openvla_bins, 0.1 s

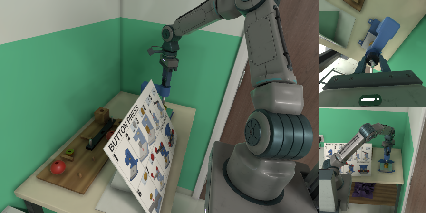R 30 -122 946, -9 85 53, -32 -53 79, 37. Base. Camera 594, 11 -84 -52

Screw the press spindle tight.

128 128 128 124 165 152 63 128 128 128
